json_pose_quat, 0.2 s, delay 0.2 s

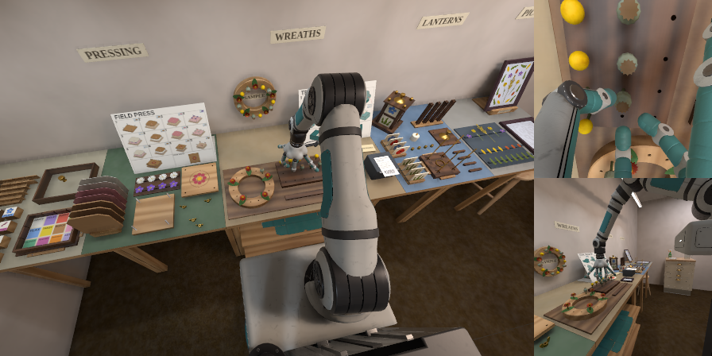R 629 -73 90, 0 0 -100, -64 77 0, 34, tips 0 -25 147, 110 -35 132, 15 20 146, -14 20 147, -113 -37 129. Base. Camera 13 173 942, 55 -10 -83, -19 -98 0
{"arm": {"position": [0.629, -0.073, 0.090], "rotation": [0.000, 0.337, -0.941, 0.000], "gripper": 0.034, "thumb": [0.000, -0.025, 0.147], "index": [0.110, -0.035, 0.132], "middle": [0.015, 0.020, 0.146], "ring": [-0.014, 0.020, 0.147], "little": [-0.113, -0.037, 0.129]}, "base": [0.000, 0.000, 0.000]}

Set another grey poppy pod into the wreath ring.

{"arm": {"position": [0.629, -0.072, 0.074], "rotation": [0.000, 0.337, -0.942, 0.001], "index": [0.114, -0.036, 0.128], "middle": [0.015, 0.020, 0.147], "ring": [-0.015, 0.020, 0.147]}}
